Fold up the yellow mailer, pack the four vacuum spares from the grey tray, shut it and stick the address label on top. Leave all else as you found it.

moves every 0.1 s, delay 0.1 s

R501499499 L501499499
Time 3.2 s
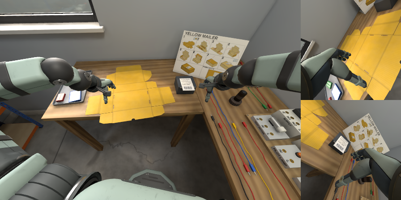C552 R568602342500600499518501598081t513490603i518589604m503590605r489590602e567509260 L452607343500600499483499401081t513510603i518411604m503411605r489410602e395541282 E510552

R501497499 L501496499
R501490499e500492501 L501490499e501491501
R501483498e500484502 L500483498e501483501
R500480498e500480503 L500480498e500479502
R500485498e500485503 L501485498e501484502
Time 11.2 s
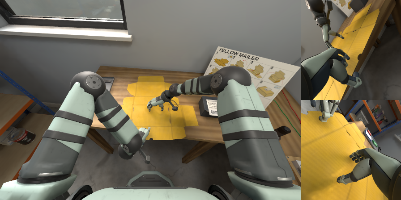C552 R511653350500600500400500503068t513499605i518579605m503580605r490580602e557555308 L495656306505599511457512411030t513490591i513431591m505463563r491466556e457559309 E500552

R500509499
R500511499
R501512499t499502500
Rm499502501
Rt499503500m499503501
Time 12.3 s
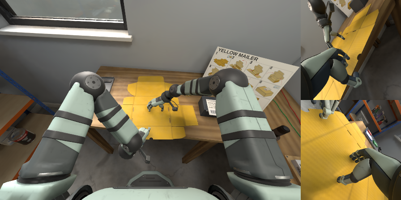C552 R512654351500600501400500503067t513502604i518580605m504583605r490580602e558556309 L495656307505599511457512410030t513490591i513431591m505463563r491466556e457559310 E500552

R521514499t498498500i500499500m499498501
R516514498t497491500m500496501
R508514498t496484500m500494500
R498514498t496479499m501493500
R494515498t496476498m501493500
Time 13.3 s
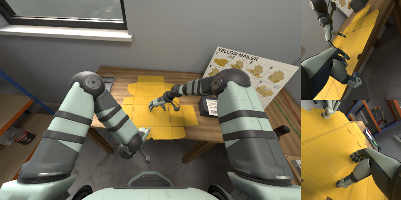C552 R512654351497600501400497503079t510488602i518582605m504577604r490580602e559557309 L495656306505599511457512410030t513490591i513431591m505463563r491466556e457559310 E500552

R503512497t502508502i500497501 L499503500504500498500
R502513497t502510503i500496501m500503503 L497506499506500498500e537515496
Rt503511502i500495501 L498505499507500497500e560519488
R502514497t502508502i500497501 L502501500505501497500e550514487
Rt502511503i500496501m499501502 L503500501
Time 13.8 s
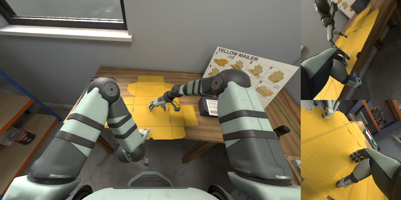C552 R513654352498600502400498503076t511491603i518581605m504578604r490580602e558557310 L494657307509598519457521412030t513490591i513431591m505463563r491466556e475566307 E500552

Rt502514503i500495501m499498501
Rt502516503i500494501m500497501
Rt502521502i500492500m500496500 L499500500
Rt502522502i500491501
R502514497
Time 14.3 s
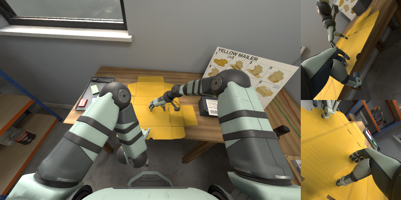C552 R513654352498600501400498503072t511493604i518579606m504578605r490580602e559557310 L495657307509597520457522412030t513490591i513431591m505463563r491466556e476566307 E500552

Rt502518502i500493501 Le505500498
Rt501515502i500494501m500499501 L499501503501500499500e518499492
Rt501512501 L499501504502500499500e517498492
Rt501511501i500495500
Rt501510501
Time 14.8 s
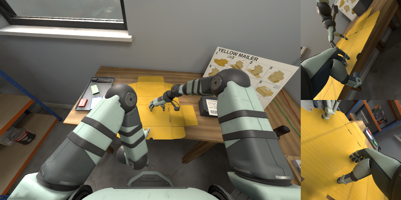C552 R513654352499600501400499503067t512498605i518579606m504576605r490580602e558556310 L495657308510597522457524413030t513490591i513431591m505463563r491466556e481566304 E500552

Rt501509501i500496500m500501500
Rt501508501
Rt501506501i500498501m499502501
Rt501505501 L499503502500499500500
Rt501504501m499503501 L499507505500498499500e487504507
Ri500498500m500502501 L498506512502497498500e478504510
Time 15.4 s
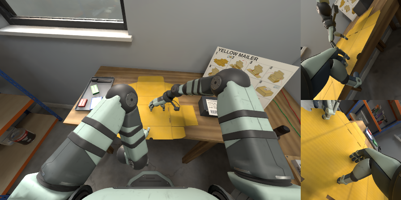C552 R513654352499600501400499503067t512498605i518579606m504576605r490580602e558556310 L495658308510597522458524413030t513490591i513431591m505463563r491466556e481566304 E500552

Rt501506501i500497500 L496502518504497498500e475501510
Rt501509500i500496500m500501500 L494493517500494500500i499498502e488473500
Rt501509501 L494482512493491503500i499498502e486452494
Rt501509501 L493475509491488503500e473452496
Rt501507501i500497501m500502501 L491474512491487502500t498499499
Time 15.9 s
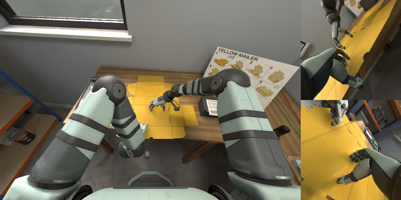C552 R513654352499600501400499503067t511498604i517579605m504576604r490580602e558556310 L492654316507598521469522408032t514491591i513431592m505463563r491466556e469553306 E500552

R502514497t501505501i500498501m500502501 L489476520493488502500t498498499
Rt501503500i500498500 L491476527494490501500t497498499e466466491
Rm500502501 L493480534496493501500i500501499e464475493
L495485539497495501500t496497498
L496494541498496500500t496497498
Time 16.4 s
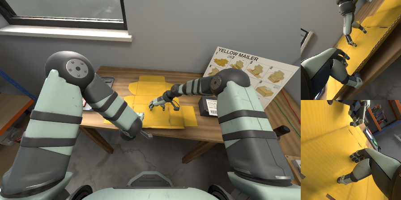C552 R513654352500600502400499504067t512498604i517580605m502577605r490580602e558556309 L488644325502599512485512402032t515492591i513431592m505463563r491466556e456540303 E500552

L495502540499496500500t496497498
Ri501499501 L494509534500497500500t496497498
R503515495 L495513528
Rt501502501m501502501 L497511517500499500500
Ri501500500 L498506509t499499499
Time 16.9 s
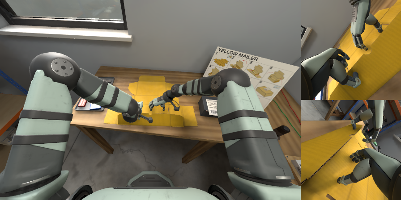C552 R513654352499600502400499504067t512498604i517579606m502577605r490580602e558556310 L487646343502600510491510401029t511489590i513432591m505463563r491466556e448544306 E500552

Lt499499499
hold
Rt502503500i501499500 Lt500499499
Rt502504500 L498506506
L498507506t500498499
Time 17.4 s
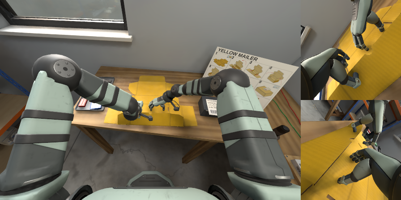C552 R513654352499600502400499503068t511498604i517579605m502578605r490580602e558557310 L487646344501600509491509401030t512490591i513432591m505463563r491466556e448544306 E500552

Rt502503501 L498508506
L498509507t500498499
Ri501499500
Rt503502500 L498509507
Lt501497499
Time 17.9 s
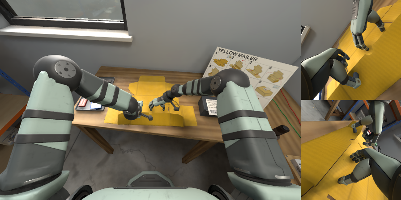C551 R513654353499600502400499504068t510498604i517579605m502578605r490580602e558557311 L487647345501600509491509401030t512491591i513432591m505463563r491466556e448545307 E500552

L498510507
R503516497m501501501
L499509507
L499509507
L499510507
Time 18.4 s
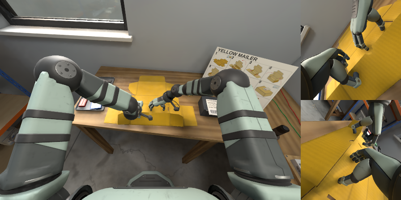C551 R513654353499600502400499504068t510498604i517580605m502579605r490580602e558557311 L487648346501600509491509401030t513490591i513432591m505463563r491466556e448545307 E500552

hold
L499510508
L499511508
Lt501497500
Rt503501501
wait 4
L499512508
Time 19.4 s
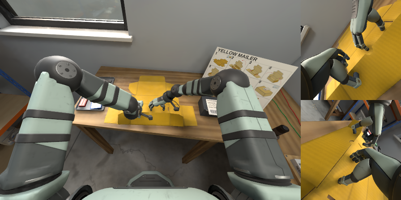C551 R513654353499600502400499504068t510498604i517579605m502578605r490580602e558557311 L487648346501600508491509401030t513491591i513432591m505463563r491466556e448545308 E500552

hold
Lt501496499
hold
R503517498
hold
hold
hold
Lt502496499
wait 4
Lt501496500
hold
hold
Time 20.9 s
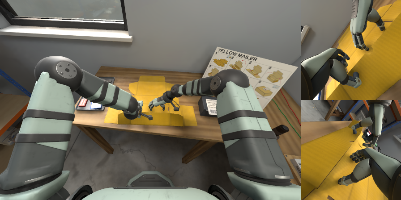C551 R513654353499600502400499503069t509497604i517579605m502579605r490580602e558557311 L487648346501600508491509401030t513490591i513432591m505463563r491466556e448545308 E500552

hold
hold
Lt502495499
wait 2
L495499501503502500500
L491487494504505501500
L485483482504507501500
L480488471502508500500t499499500
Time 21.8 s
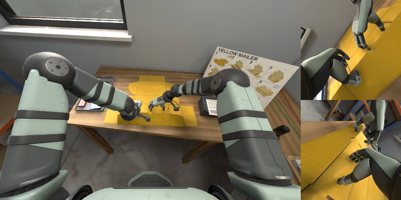C552 R512654351499600501400499503069t511497604i518579605m504579605r490580602e558556309 L484644343501599511486511402027t515487590i513432591m505463563r491466556e445542305 E500552

R505515497 L473496469501508500500
L468503474500509500500t499501500
L463510482500510501500t499502500e432516486
R504514497 L462514490501510501500t499503500
L467513501501510500500
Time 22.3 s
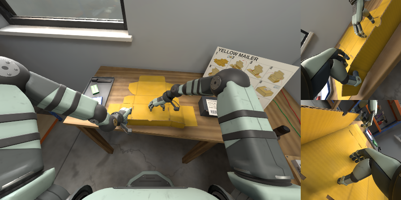C552 R513654351499600501400499503069t511497604i518579605m504579605r490580602e558557309 L467645329503599512469512406028t513488590i513432591m505463563r491466556e415544296 E500552

L477508512502510500500
L490504523504513499500t500501500
L501503529504516499500
L508502526503518500500t499501500
L512500519502519500500
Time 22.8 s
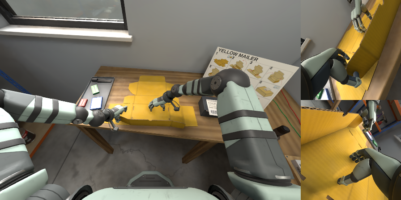C552 R513654351499600501400499503069t510497604i518579605m503579605r490580602e559557309 L463648339508598515447517417030t513490591i513432591m505463563r491466556e404551292 E500552

L514500513501519500500
L514499510501518500500
L516499507500519500500
L517498505500519500500e508503507
L518497503500519500500
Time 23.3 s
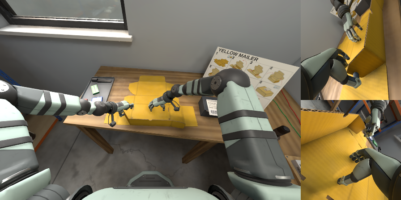C552 R513654351499600501400499503069t510497604i518579605m504579605r490580602e558556309 L470647344514598513422518441030t512490591i513432591m505463563r491466556e408552295 E500552

L519497501500518501500
L521496498500519501500
L523496494500519500500
L527496489500518500500
L531497485500517501500
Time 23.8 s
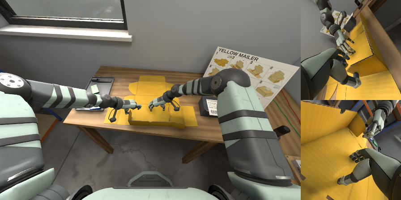C552 R513654351499600501400499503069t510497604i518579605m504579605r490580602e558556309 L479645342517598508407518468030t512490591i513432591m505463563r491466556e413551299 E500552

L531500479499513501500t501500500
L527503476499507500500
L520506475500503500500t501499500
L514508477t501499500
L507506486
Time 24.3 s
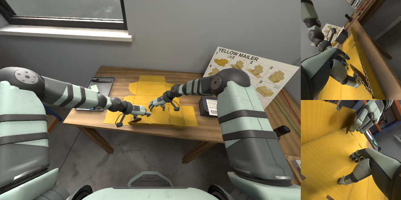C552 R513654351499600501400499503069t510497604i518579605m504579605r490580602e558556309 L492646330517598505403517483030t512490591i513432591m505463563r491466556e421550302 E500552

L503502495t501500500
Lt501500500
hold
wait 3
Lt501501500
hold
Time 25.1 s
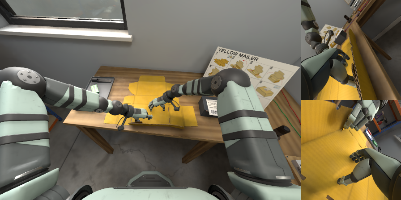C552 R513654351499600501400499503069t510497604i518579605m504579605r490580602e558556309 L493647328517598505403517483029t513490591i513432591m505463563r491466556e422550303 E500552

hold
hold
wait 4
Lt499500500
hold
L499499503
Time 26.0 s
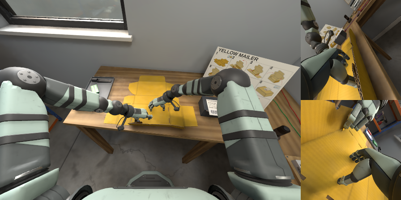C552 R513654351499600501400499503069t510497604i518579605m504579605r490580602e558556309 L493647328517598505403517483030t513490591i513432591m505463563r491466556e422550303 E500552

L492492514
L483483525
L476475524499500502500
L474470516499499503500e486481484
L478466507500498502500
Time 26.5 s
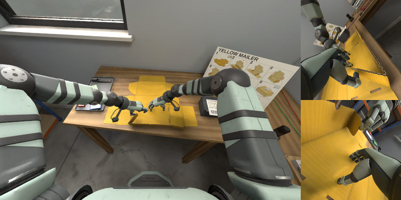C552 R513654351499600501400499503069t511497604i518579605m504579605r490580602e558556309 L484637337515599505403515483030t512490591i513432591m505463563r491466556e417544298 E500552

L481467504500497501500
L480482518499497501500
L477498535499498501500
L475507544
R504515497 L474508545500499501500
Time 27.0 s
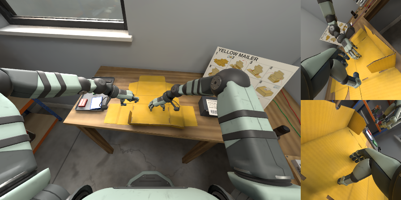C552 R513654352499600501400499503069t510497604i518579605m503579605r490580602e558557310 L474629347513599504403514479030t512490591i513432591m505463563r491466556e414541294 E500552

L475509543
L478512540500499501500
R504514497 L483520534500499501500
L489525527501498501500
L494518515
